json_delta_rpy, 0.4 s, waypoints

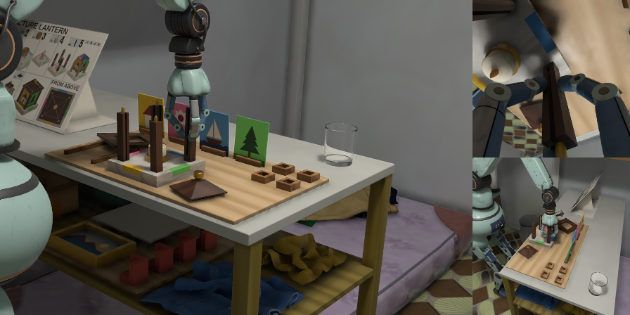R 462 -38 880, 1 -4 -100, 46 -89 4, 17, tips 0 -14 146, 14 9 146, -16 10 146. Base. Camera -636 -1018 1298, 76 58 -30, 62 -78 4

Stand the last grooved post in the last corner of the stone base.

{"arm": {"position": {"x": -1.8, "y": 0.6, "z": -1.8}, "rotation": {"roll": 0.0, "pitch": 0.1, "yaw": 0.1}, "grip": 0.14, "thumb": {"thumb_x": 0.0, "thumb_y": -2.1, "thumb_z": 0.1}, "index": {"index_x": 2.1, "index_y": 1.6, "index_z": 0.1}, "middle": {"middle_x": -2.2, "middle_y": 0.7, "middle_z": 0.2}}}
